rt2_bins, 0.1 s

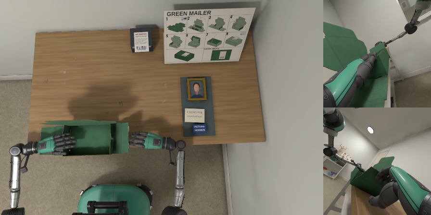R 541 -228 866, 9 83 -55, 7 55 83, 52, tips 15 13 125, 21 80 125, 4 80 125, -13 81 122, -27 83 109. L 512 135 802, -4 -63 -78, -24 76 -60, 29, tips 54 -104 74, 27 -144 97, 4 -153 102, -17 -145 98, -40 -123 86. Base. Camera 526 -355 1928, 18 0 -98, 0 -100 0

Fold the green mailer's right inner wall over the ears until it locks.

0 129 139 131 128 128 128 115 128 128 128 128 128 128 128 128 128 128 128 128 128 128 128 129 128 128 130 126 127 175 128 128 128 128 128 128 128 128 128 128 128 128 128 128 128 128 128 128
